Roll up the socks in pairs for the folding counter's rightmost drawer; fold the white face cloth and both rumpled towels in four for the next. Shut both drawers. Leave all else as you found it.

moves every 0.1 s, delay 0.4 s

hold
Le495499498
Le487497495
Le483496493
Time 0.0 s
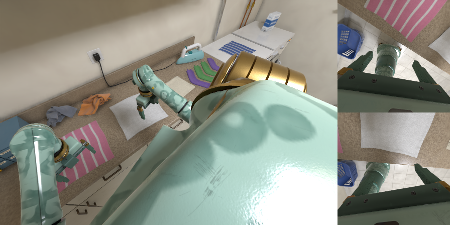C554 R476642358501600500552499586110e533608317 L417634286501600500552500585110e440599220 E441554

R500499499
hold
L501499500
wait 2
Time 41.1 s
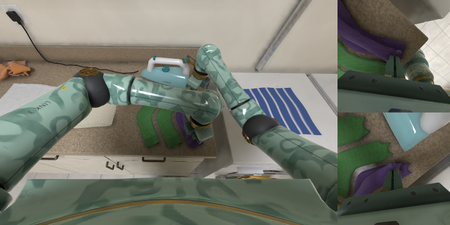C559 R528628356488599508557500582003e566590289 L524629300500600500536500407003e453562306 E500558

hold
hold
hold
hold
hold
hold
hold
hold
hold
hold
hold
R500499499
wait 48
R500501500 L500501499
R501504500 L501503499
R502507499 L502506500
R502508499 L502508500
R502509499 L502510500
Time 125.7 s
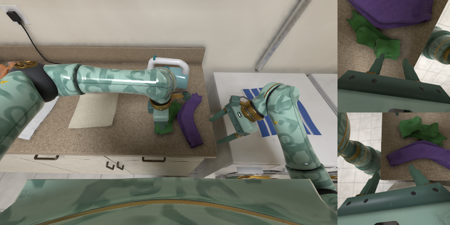C559 R544619301444582491484500599080e597603244 L494622313500600500499500400051e422558307 E500558

R478499507502502488500 L474494500500500487500
R476499508502502488505e489497529 L473494500500500487506
R475499508502502488500e485496531 L473494500500500488500
R475500508502503488500 L475495501500500488504
R473501508502503490500e487490532 L478497501500500489500
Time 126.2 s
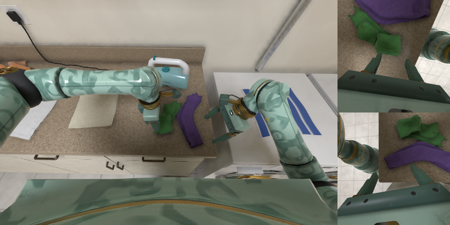C559 R537619304454588493486500599090e595602253 L486620313513599500498500400065e405560300 E500558

R472503508502502491505e485490531 L481499501500500491504
R472504507502502492500e479493527 L483500502500500492500
R471504507502502493500 L484501502500500492503
R470504507503503493500e477491525 L484501502500500492500
R470504507503503492504 L484501502500500492504
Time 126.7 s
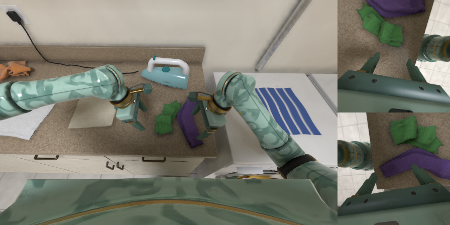C559 R524619309473596498491500600100e587599270 L473618314534594500498500400079e387562286 E500558

R472504507503502492500 L484501502499500492500
R472504507502502493503 L484501502500500493504
R473506507502502494500 L485501501500500493500
R475508506503502494500 L487501501500500494500
R481512504503502495500 L490501501500500495500
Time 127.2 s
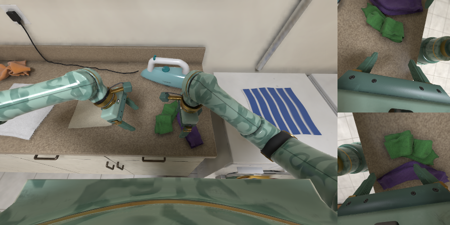C559 R509622313488599503495496600104e574594283 L465618315547588500498501400086e378561275 E500558

R487514503503501497500e481507492 L493500501500500497500
R493514501503500499500 L497499501500500498500
R497512500503500500500 L499500500
hold
R500502500
